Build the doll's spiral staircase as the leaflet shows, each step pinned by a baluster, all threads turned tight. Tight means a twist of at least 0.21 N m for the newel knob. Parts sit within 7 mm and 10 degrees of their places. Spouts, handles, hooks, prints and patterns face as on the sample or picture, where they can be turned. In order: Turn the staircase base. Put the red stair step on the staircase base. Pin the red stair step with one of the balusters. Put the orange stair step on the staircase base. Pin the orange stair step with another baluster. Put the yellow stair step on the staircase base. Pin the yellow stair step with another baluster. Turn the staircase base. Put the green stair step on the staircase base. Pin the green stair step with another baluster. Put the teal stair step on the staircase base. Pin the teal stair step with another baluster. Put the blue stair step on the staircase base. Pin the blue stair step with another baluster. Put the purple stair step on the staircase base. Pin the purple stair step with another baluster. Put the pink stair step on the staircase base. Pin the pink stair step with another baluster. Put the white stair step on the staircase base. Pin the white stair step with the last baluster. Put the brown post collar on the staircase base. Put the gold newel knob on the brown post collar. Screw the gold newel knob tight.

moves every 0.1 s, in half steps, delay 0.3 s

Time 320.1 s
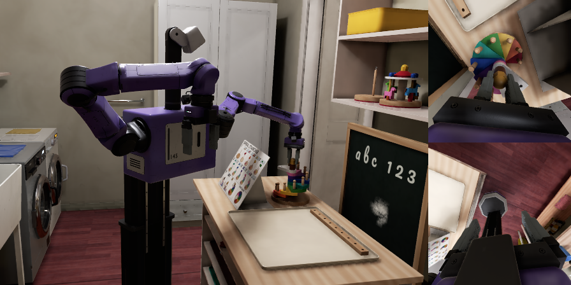C512 R492565525500600500430500428094e410520512 L607627736500600499415501552029e527550724

L498510499500632500500
L498508499500634500500
L500508500501634498500
L500508500501632498500e494538504
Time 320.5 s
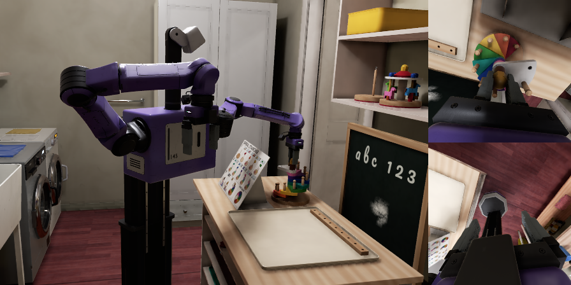C512 R492565525500600500430500428094e410520512 L607627736500600500476501597029e525556726

L500508500501632498500e494542504
L500508500501632498500e493544501
L500508500501632498500e496544500
L500508500501632498500e494540499
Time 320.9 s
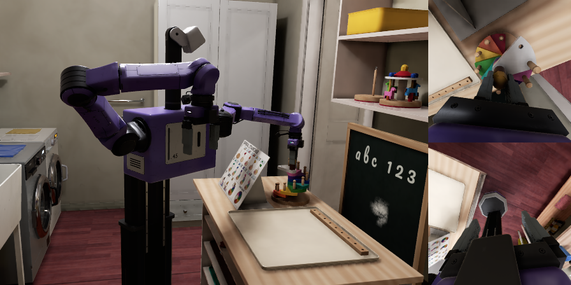C512 R492565525500600500430500428094e410520512 L607627736500600499552500586029e524562727

L500508500501632498500e496538498
L500508500501632498500e495538497
L500508500501632498500e497540497
L500508500501634498500e500540496
